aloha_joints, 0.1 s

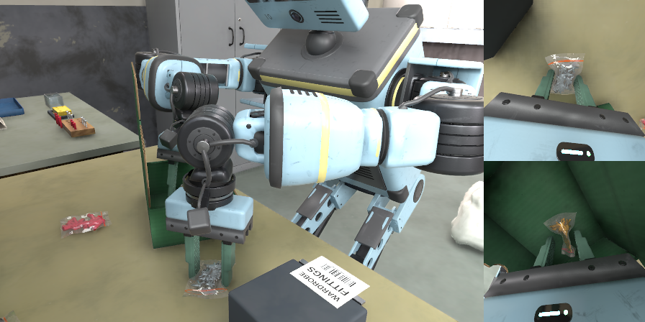R joints 134 18 -91 97 87 -91 37, 537 -41 802, 16 -5 -99, 66 -74 14, 38. L joints 134 28 -95 75 95 -88 77, 641 181 791, 3 0 -100, 52 -86 2, 39. Torso joints 232. Base. Camera 905 540 1143, -63 -69 -37, -74 67 0
[2.333, 0.490, -1.661, 1.302, 1.651, -1.537, 1.350, 0.36, 2.337, 0.315, -1.594, 1.701, 1.516, -1.592, 0.649, 0.35, 0.232, 0.000, 0.000, 0.000]

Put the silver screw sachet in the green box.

[2.332, 0.491, -1.660, 1.302, 1.650, -1.537, 1.350, 0.27, 2.337, 0.315, -1.593, 1.700, 1.516, -1.592, 0.647, 0.40, 0.232, 0.000, 0.000, 0.000]
